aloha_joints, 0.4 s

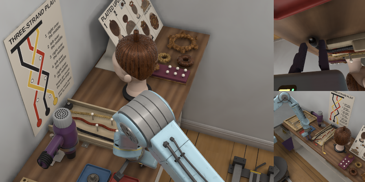R joints 20 52 -15 108 -46 18 102, 469 -331 21, -5 -40 -91, 99 -10 -1, 28. Torso joints 508. Camera 213 359 1056, 26 -67 -69, -94 -35 -1
[0.349, 0.907, -0.268, 1.892, -0.799, 0.310, 1.783, 0.39, 0.508]

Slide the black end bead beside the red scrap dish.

[0.358, 0.917, -0.260, 1.895, -0.847, 0.301, 1.835, 0.13, 0.507]
